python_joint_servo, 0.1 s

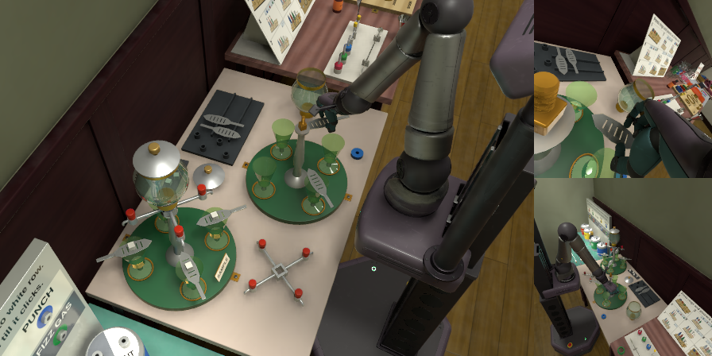R joints 58 24 28 138 44 -24 -39, 367 -203 178, 0 -1 -100, 72 -70 1, 17, tips 17 25 107, 17 68 108, 6 45 63, -10 42 56, -22 41 51. Torso joints 711. Base. Camera 70 818 1335, 25 -53 -81, -89 -45 2
arm.servo_j([1.008, 0.421, 0.486, 2.404, 0.769, -0.412, -0.678])
arm.gripper.move(0.017)
arm.move_thumb(0.017, 0.025, 0.107)
arm.move_index(0.017, 0.068, 0.108)
arm.move_middle(0.006, 0.045, 0.063)
arm.move_ring(-0.010, 0.042, 0.056)
arm.move_little(-0.022, 0.041, 0.051)
torso.move(0.711)
base.move(0.000, 0.000, 0.000)

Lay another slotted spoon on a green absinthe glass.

arm.servo_j([1.247, 0.510, 0.580, 2.533, 0.382, -0.520, -0.534])
arm.gripper.move(0.001)
arm.move_thumb(0.017, 0.033, 0.104)
arm.move_index(0.018, 0.061, 0.105)
arm.move_middle(0.006, 0.045, 0.064)
arm.move_ring(-0.010, 0.042, 0.057)
arm.move_little(-0.021, 0.041, 0.051)
